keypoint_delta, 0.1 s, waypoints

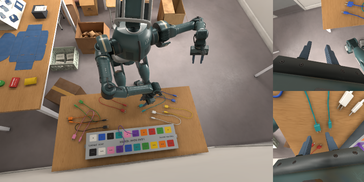R 91 973 337, -31 94 -16, 43 -1 -90, 42. L 481 788 597, 25 93 -28, -93 31 20, 42. Base. Camera 1045, 4 91 41, 100 -4 0

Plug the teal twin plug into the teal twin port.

R517541510459477479460478480 L500500501 B501500500
